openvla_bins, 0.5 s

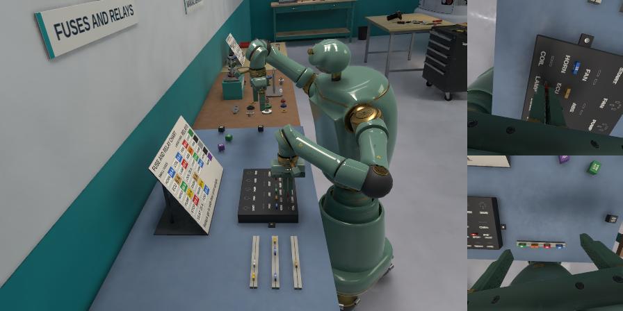R 109 -226 1450, 8 87 48, -17 -46 87, 110. L 190 128 1176, 8 88 47, -99 2 12, 4. Base. Camera 765, -8 -87 -48

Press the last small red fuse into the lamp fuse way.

128 128 128 128 128 128 255 128 131 130 130 129 127 1 128 128 128
